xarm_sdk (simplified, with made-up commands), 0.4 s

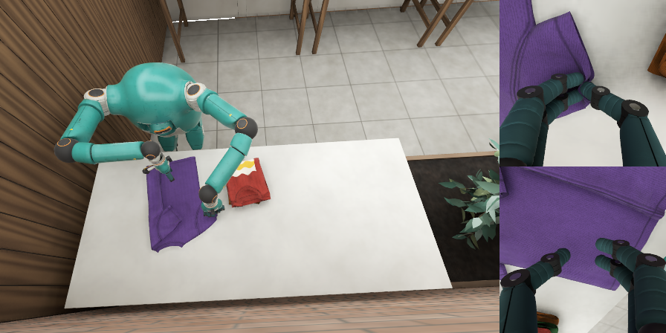R 402 72 886, 1 0 -100, -86 -51 -1, 30, tips 0 -24 145, 12 23 146, -12 23 147. L 576 276 817, 3 -6 -100, -18 98 -6, 0, tips 0 6 143, 12 -7 145, -12 -6 145. Base. Camera 899 471 1963, -43 -2 -90, 4 100 -4
right.set_servo_cartesian([401.7, 72.3, 886.2, -179.4, -0.3, -59.1])
right.set_gripper_position(199)
right.move_thumb(0.0, -23.8, 145.3)
right.move_index(11.5, 23.2, 146.4)
right.move_middle(-11.5, 22.6, 146.7)
left.set_servo_cartesian([576.0, 276.1, 817.1, -176.3, 1.0, -169.8])
left.set_gripper_position(0)
left.move_thumb(0.0, 5.8, 143.3)
left.move_index(11.5, -7.3, 145.5)
left.move_middle(-11.5, -6.4, 145.2)
base.move(0.0, 0.0, 0.0)

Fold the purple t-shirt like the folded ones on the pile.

right.set_servo_cartesian([375.9, 86.2, 883.6, -179.9, -0.7, -45.7])
right.set_gripper_position(196)
right.move_index(11.5, 22.4, 146.3)
right.move_middle(-11.5, 22.6, 146.6)
left.set_servo_cartesian([576.0, 276.1, 816.0, -176.3, 1.0, -169.8])
left.set_gripper_position(3)
left.move_thumb(0.0, -1.0, 139.7)
left.move_index(11.5, -0.4, 143.0)
left.move_middle(-11.5, 0.6, 142.1)
base.move(0.0, 0.2, 0.0)
